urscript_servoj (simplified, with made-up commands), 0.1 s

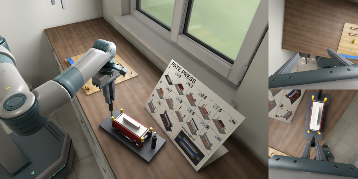R joints 86 105 -80 116 -87 96 -80, 327 -631 160, 0 0 -100, -100 -2 0, 18. L joints 109 37 -94 81 104 -99 45, 676 256 292, 0 0 -100, 0 -100 0, 128. Torso joints 660. Base. Camera -72 -1119 795, 56 48 -68, 65 -76 0
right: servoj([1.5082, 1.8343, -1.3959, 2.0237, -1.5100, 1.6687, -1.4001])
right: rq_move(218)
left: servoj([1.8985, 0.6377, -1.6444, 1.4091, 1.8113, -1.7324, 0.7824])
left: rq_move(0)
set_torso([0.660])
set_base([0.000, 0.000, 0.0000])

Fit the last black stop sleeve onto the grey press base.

right: servoj([1.5048, 1.8403, -1.4988, 2.0334, -1.5552, 1.5710, -1.4002])
right: rq_move(254)
set_base([0.000, 0.000, -0.0001])
